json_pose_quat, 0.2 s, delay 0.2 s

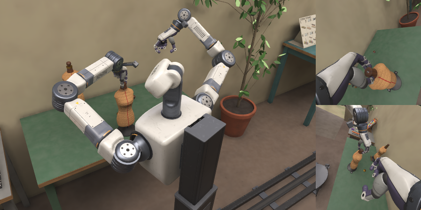R 434 -374 1256, -11 9 -99, 62 79 0, 34, tips 15 12 111, 15 81 112, 6 43 74, -10 40 66, -22 39 59. L 521 -137 1119, 0 0 -100, -65 76 0, 27, tips 15 -26 124, 23 -68 125, 6 -68 125, -10 -43 56, -22 -42 51. Base. Camera -481 627 1889, 56 -58 -59, -71 -70 1
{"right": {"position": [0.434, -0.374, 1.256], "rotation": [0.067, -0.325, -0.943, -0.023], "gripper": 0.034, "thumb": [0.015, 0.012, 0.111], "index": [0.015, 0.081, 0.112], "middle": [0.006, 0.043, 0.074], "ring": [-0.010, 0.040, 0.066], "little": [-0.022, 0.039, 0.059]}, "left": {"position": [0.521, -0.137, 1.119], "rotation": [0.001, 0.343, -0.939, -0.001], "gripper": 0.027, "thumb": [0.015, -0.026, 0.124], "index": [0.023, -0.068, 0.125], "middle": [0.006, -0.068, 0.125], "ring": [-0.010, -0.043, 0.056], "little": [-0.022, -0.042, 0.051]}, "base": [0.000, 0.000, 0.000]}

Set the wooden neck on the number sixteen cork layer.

{"right": {"thumb": [0.015, 0.013, 0.111], "middle": [0.006, 0.044, 0.073], "little": [-0.021, 0.039, 0.060]}, "left": {"position": [0.521, -0.137, 1.109], "gripper": 0.012, "thumb": [0.015, -0.038, 0.121], "index": [0.023, -0.062, 0.124], "middle": [0.005, -0.062, 0.123], "little": [-0.021, -0.042, 0.051]}}
